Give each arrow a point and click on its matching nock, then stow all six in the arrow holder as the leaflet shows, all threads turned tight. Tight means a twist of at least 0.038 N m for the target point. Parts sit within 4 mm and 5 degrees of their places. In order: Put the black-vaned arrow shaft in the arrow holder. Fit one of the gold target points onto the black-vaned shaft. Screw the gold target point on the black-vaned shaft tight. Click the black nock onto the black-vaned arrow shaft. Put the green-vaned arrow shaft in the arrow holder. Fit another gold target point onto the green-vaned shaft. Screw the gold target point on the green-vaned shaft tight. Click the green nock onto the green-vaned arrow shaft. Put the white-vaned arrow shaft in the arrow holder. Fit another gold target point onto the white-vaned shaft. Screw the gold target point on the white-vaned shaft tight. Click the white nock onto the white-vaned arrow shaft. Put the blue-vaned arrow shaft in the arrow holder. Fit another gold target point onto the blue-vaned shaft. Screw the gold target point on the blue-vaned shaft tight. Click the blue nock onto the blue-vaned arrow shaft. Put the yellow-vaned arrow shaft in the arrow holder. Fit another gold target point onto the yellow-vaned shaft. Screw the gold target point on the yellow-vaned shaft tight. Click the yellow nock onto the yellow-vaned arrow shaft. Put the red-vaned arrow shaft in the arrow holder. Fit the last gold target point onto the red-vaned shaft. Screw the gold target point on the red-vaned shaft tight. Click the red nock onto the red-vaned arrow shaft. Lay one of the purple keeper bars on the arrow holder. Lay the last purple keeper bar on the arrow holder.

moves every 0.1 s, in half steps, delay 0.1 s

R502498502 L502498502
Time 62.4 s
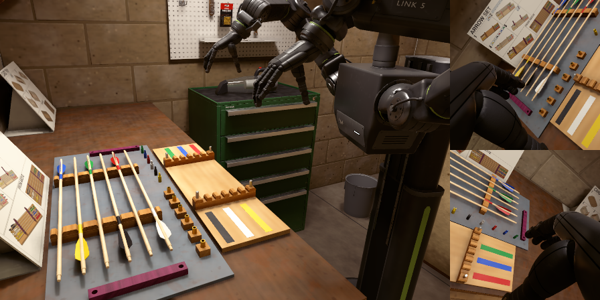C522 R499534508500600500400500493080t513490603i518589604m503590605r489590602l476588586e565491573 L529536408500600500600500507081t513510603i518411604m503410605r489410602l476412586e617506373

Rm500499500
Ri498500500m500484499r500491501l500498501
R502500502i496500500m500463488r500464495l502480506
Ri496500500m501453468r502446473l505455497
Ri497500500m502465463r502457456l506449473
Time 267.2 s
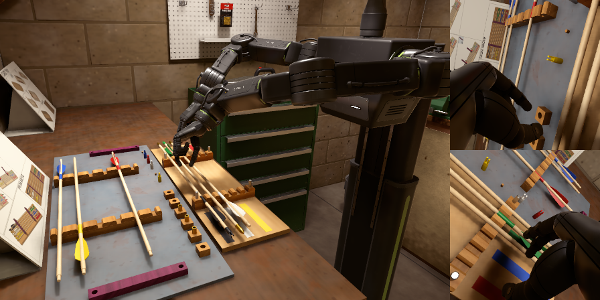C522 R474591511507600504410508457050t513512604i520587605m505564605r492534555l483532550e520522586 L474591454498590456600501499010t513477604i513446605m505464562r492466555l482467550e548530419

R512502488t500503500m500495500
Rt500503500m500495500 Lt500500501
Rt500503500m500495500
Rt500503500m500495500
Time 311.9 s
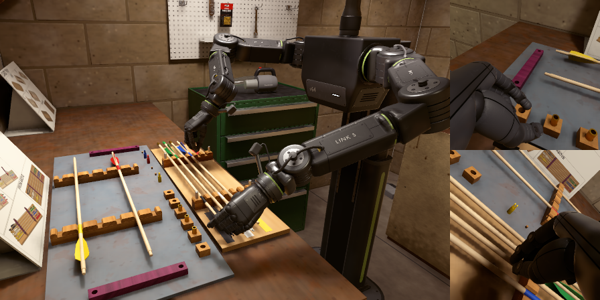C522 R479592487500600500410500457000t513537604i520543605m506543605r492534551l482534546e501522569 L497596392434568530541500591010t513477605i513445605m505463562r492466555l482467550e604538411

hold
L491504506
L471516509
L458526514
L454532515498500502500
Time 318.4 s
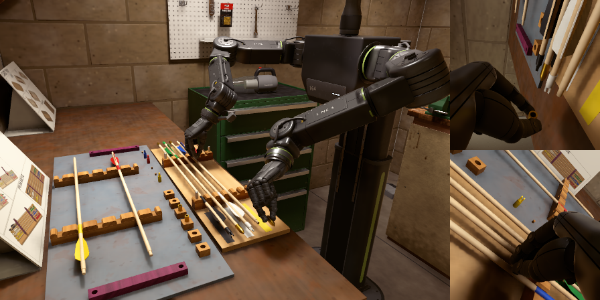C522 R479598487500600500410500457000t513537605i520543605m506543605r492534551l482534546e501525568 L524597396519577439589512543001t513472605i513454606m505463558r492465551l482466546e599525412

Re502502498 Le483504505
hold
hold
hold
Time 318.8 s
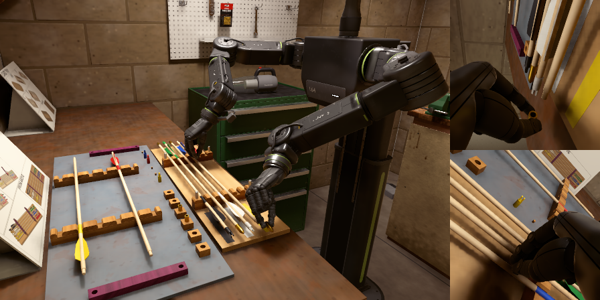C522 R479598487500600500410500457000t513537605i520543605m506543605r492534551l482534546e501525568 L524600397519576438590512543001t513472605i513454606m505463558r492465551l482466546e597526413

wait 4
R503500504
hold
Lt500496499i501506498
hold
Rt501504498
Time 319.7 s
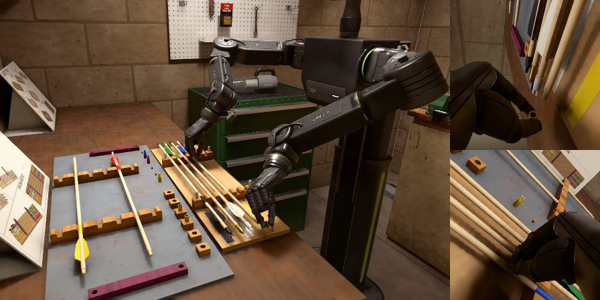C522 R479598487500600500410500457000t513537605i520543605m506543605r492534551l482534546e501525568 L524600397519576438590512543001t513472605i513454606m505463558r492465551l482466546e596526413

hold
hold
R501500504t500505498
R500510502
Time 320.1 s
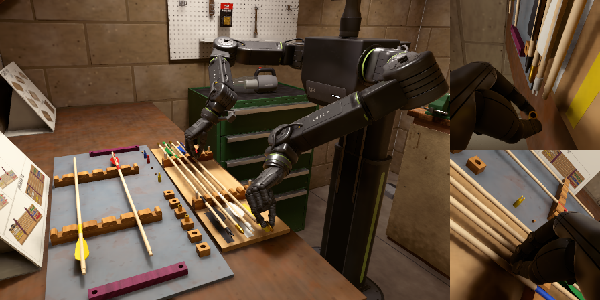C522 R479598487500600500410500457000t513537604i520543605m506543605r492534551l482534546e501525568 L524600397519576438590512543001t513473605i514454606m505463558r492465551l482466546e596526413

R500518502t500505499r500500499
R500522502
R500520502
R503522504t500508497i498496499m499497499
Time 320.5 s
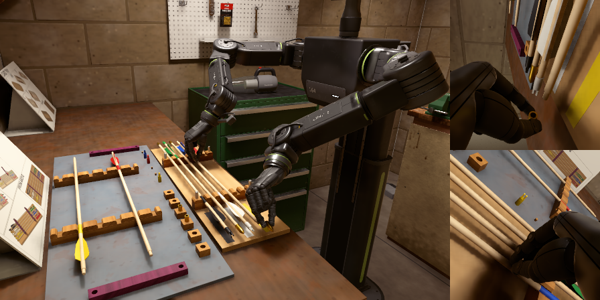C522 R479600487500600500410500457000t513537605i520543605m505543604r492534551l482534546e501527568 L524600397519576438590512543001t513473605i514454606m505463558r492465551l482466546e596526413

R503524504r500500501
R503526504
R501528504t501508497m500497500
R501530506
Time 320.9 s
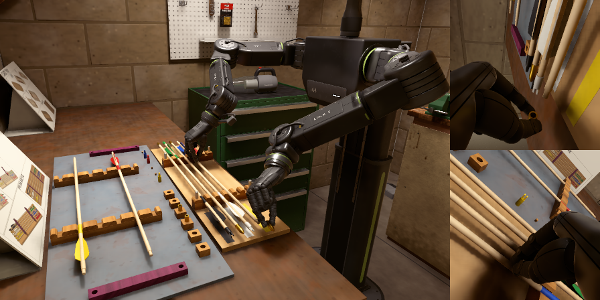C522 R479600486499600499410499457000t512537604i519543606m505543604r492534551l482534546e501527567 L524600397519576438590512543001t513473605i514454606m505463558r492465551l482466546e596526413

hold
hold
L494506503
R503532506 L491510508
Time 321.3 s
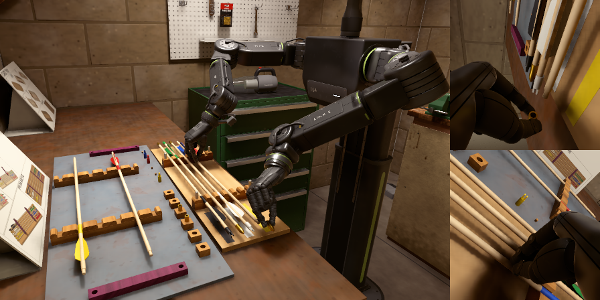C522 R479600486499600499410499457000t512536604i519542605m505543603r492534552l482534546e501528567 L524600397519576438590512543001t513473605i514454606m505463558r492465551l482466546e596526413

L489514508
L489512508
hold
hold
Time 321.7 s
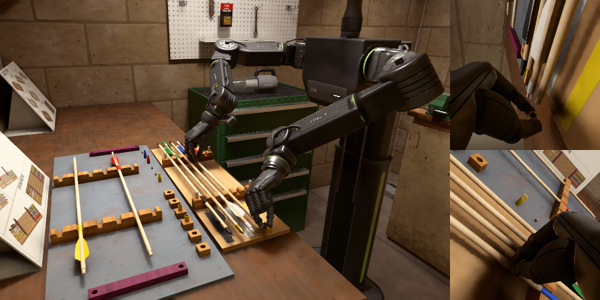C522 R479600486499600499410499457000t512536604i519542605m505543603r492534552l482534546e501528567 L523602398519576438590512543001t513473605i514454606m505463558r492465551l482466546e594528414

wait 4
L496500501
hold
hold
hold
L494504499
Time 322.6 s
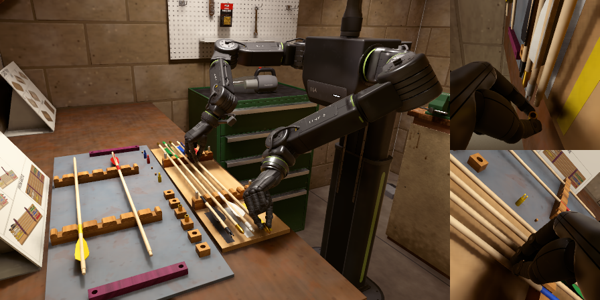C522 R479600486499600499410499457000t512536604i519542605m505543603r492534552l482534546e501528567 L523602399519576438590512543001t513473605i514454606m505463558r492465551l482466546e594528414

L489506498
L486506499
L486506499
L490504502
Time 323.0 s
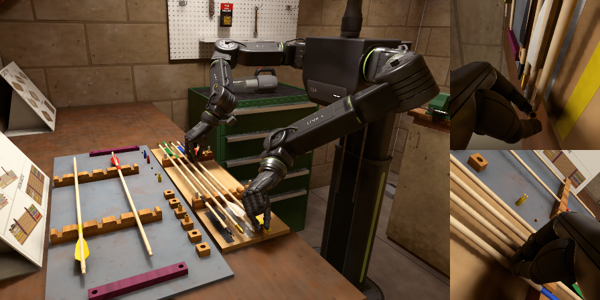C522 R479600486499600499410499457000t512536604i519542605m505543603r492534552l482534546e501528567 L521603398519576438590512543001t513473605i514454606m505463558r492465551l482466546e593528414

L493502503
L495500507
L497500507
L498500509
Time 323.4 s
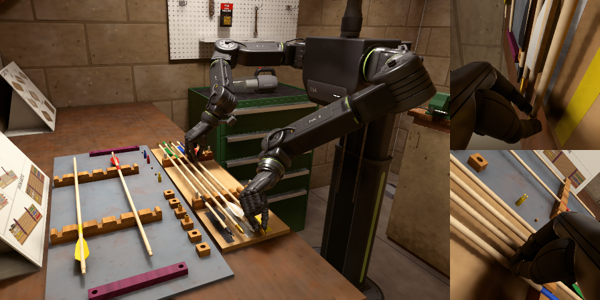C522 R479600486499600499410499457000t512536604i519542605m505543603r492534552l482534546e501528567 L520603399519576438590512543001t513473605i514454606m505463558r492465551l482466546e591529415

L500498508
L498498509
L498498509
L498498509
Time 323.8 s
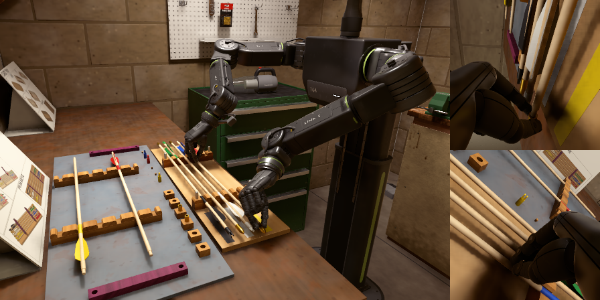C522 R479600486499600499410499457000t512536604i519542605m505543603r492534552l482534546e501528567 L520603400519576438590512543001t513473605i514454606m505463558r492465551l482466546e591529415

hold
L497498507
hold
hold
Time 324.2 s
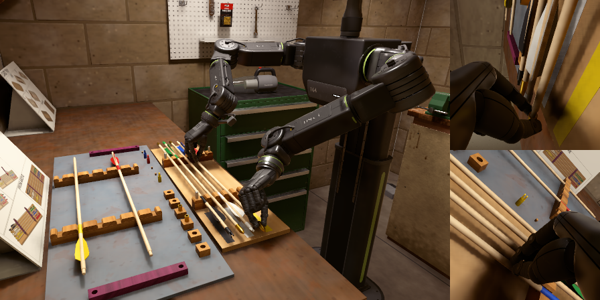C522 R479600486499600499410499457000t512536604i519542605m505543603r492534552l482534546e501528567 L520603401519576438590512543001t513473605i514454606m505463558r492465551l482466546e591529415

hold
hold
L497500505
L495500507
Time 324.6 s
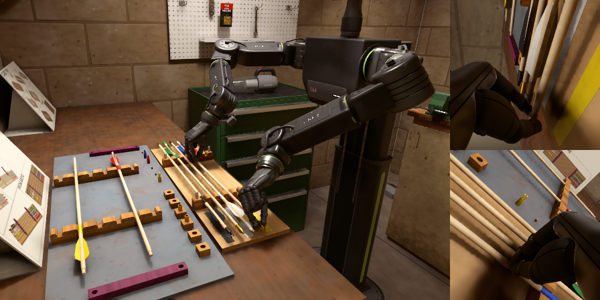C522 R479600486499600499410499457000t512536604i519542605m505543603r492534552l482534546e501528567 L520602401519576438590512543001t513473605i514454606m505463558r492465551l482466546e591529415

L494502509
L494502509
hold
hold
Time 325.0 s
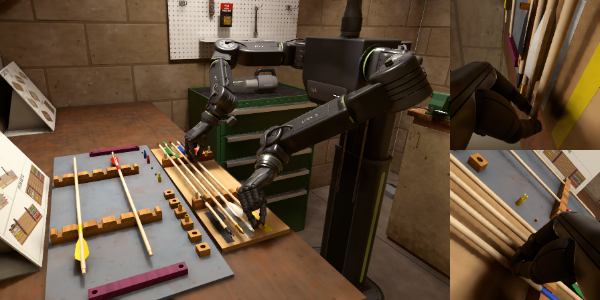C522 R479600486499600499410499457000t512536604i519542605m505543603r492534552l482534546e501528567 L520603402519576438590512543001t513473605i514454606m505463558r492465551l482466546e590529415

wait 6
L498500502t500498499i500503499
Lt501500500i500501500
L501502504t500501500i500499500
Lt500502500i500499500
L498502502t500503500i500498499
L498500500t500503500i500498499
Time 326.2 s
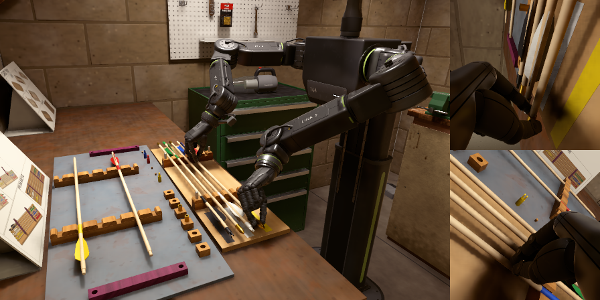C522 R479600486499600499410499457000t512536604i519542605m505543603r492534552l482534546e501528567 L520603403519576438590512543004t513474605i513452606m505463558r492465551l482466546e590529415

Li500497499
L498498500t500499500
L498488500i499496500m500500501r500500501l500500501
L498478500t500501500i499495500m500500502r500501502l500501502
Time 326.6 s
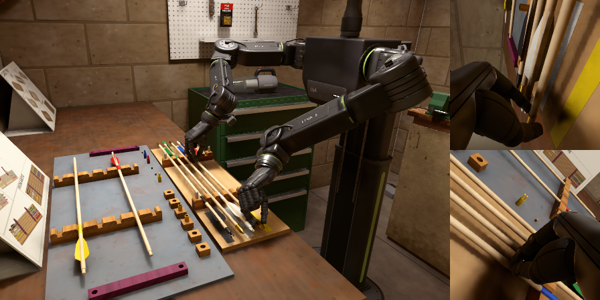C522 R479600486499600499410499457000t512536604i519542605m505543603r492534552l482534546e501528567 L520603403519576438590512543007t513476605i513449605m505463558r492465551l482466546e590529415

L498474500504498499500t500507500i499491500m500501503r500501503e507482497
L500478500507498497500t500512500i500487500l501501502e507480497
L500482500515496493500i500490500m500500502r500500502l501501502e509480496
L502486500522496490500r500500502l500500501e513478495
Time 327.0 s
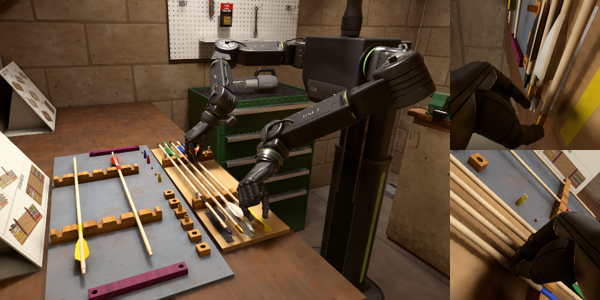C522 R479600486499600499410499457000t512536604i519542605m505543603r492534552l482534546e501527567 L520599403519577439589511543014t513479605i512442605m506464560r492466553l482467548e591527415

L504486499530494486500m500499501l500500501
L506488499534492485500
L504488499536492485500m500500501
L504490499534494487500
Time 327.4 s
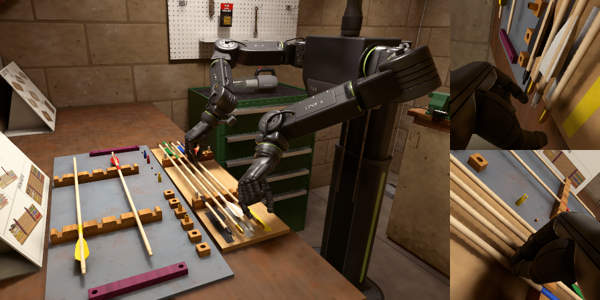C522 R479600486499600499410499457000t512536604i519542605m505543603r492534552l482534546e501527567 L521597403527584453588498547026t513487605i513434605m505463562r492466556l482467550e593523414

L502492500532494488500
L504494499530494488500
L504494499530494488500
L504494499532494488500
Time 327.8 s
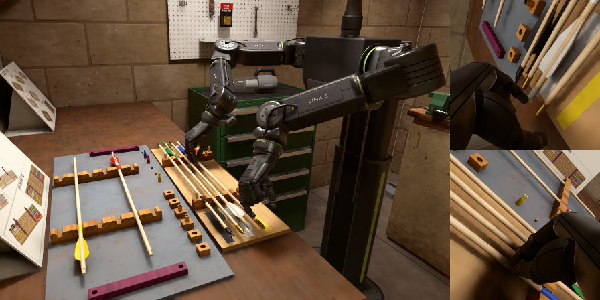C522 R479600486499600499410499457000t512536604i519542605m505543603r492534552l482534546e501527567 L522595404535589471586482548026t513487605i512434605m505464562r492466556l482467550e595522414

L506492499536492485500
L506492497539492482500
L506494497539490482500
L506496497540492484500
